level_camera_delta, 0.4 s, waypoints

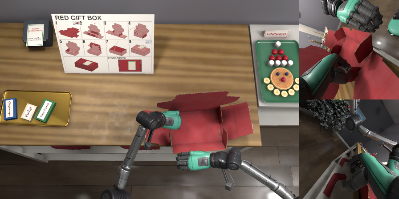R 162 1291 132, -35 93 15, -93 -33 -15, 50, tips 15 14 125, 21 80 125, 4 79 126, -12 80 122, -26 82 109. L 95 1250 312, 0 92 39, -99 -7 15, 0, tips 16 -43 123, 20 -57 126, 4 -52 125, -12 -48 122, -28 -50 109. Base. Camera 2164, 0 95 31, 100 0 0

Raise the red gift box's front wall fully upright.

R498490539500501500501t500500500m500500500r500500500l498500500 L500504501500500500501t501487495i500512495m500506497r500502499l500500500 B500500500
